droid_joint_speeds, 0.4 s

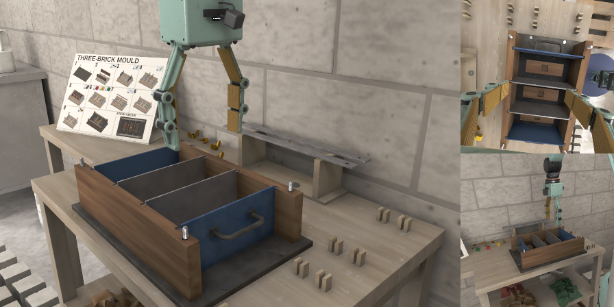R joints 8 25 119 1 36 87, 653 -81 220, 1 1 -100, -99 11 0, 132. Torso joints 159. Base. Camera 163 -611 448, 68 65 -35, 69 -73 -2

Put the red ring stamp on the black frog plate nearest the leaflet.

[-0.29, 0.16, -0.25, 0.08, 0.08, 0.23, 0.35, 0.000, 0.000, 0.000, 0.000]
